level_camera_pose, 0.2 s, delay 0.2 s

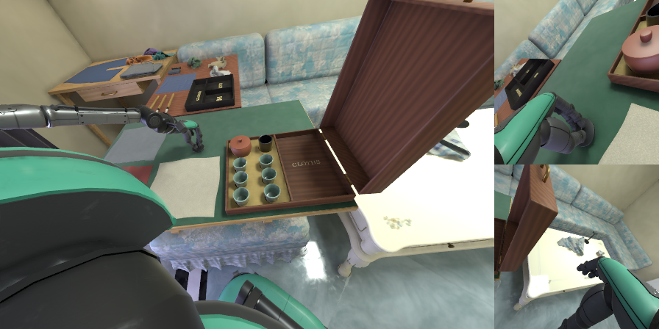R 394 112 73, 0 100 0, 57 0 82, 96, tips 15 -12 123, 21 106 124, 4 106 125, -13 107 122, -28 104 102. L -258 434 504, 0 100 0, -45 0 -89, 5, tips 16 -36 125, 23 -53 125, 6 -58 126, -9 -40 59, -21 -40 54. Base. Head 35 40. Camera 1225, -9 75 65, 99 12 0
R599528268500600500557500582096t500500500i500500500m500500500r500500500l500500500 L435609376500600500455500411005t500500500i500500500m500500500r500500500l500500500 B500500500 E500500

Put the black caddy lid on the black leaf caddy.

R599528268501600500557499582096 L435607376500600500455500411000t500485495i499505498m500510496r499499497l500499497 E500499
